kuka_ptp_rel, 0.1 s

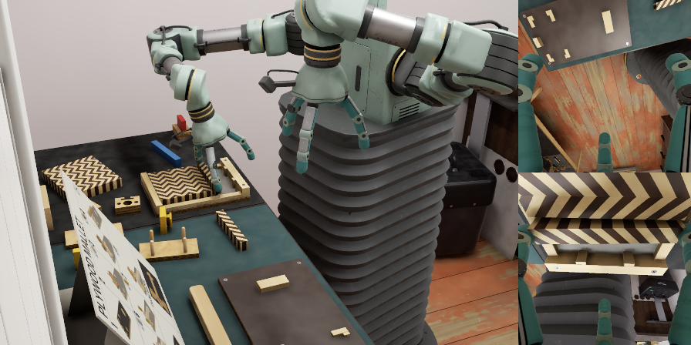R joints 81 44 -89 122 -112 103 0, 345 -152 55, -29 13 -95, -70 -71 12, 142, tips 0 -87 144, 77 45 142, -62 36 149. L joints 127 50 -102 98 -111 130 -89, 451 297 322, 0 0 -100, 0 -100 0, 142, tips 0 82 147, 71 -41 147, -71 -41 147. Torso joints 350. Base. Camera 1146 1043 812, -53 -70 -47, -80 60 0

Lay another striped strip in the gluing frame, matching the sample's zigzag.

R: PTP_REL {A1 0.23, A2 -0.83, A3 -0.59, A4 -0.72, A5 -0.26, A6 0.57, A7 -0.08}
R: GRIP(133.8)
R: SET_thumb({thumb_x 1.5, thumb_y -4.3, thumb_z -1.6})
R: SET_index({index_x 3.2, index_y 4.1, index_z -2.1})
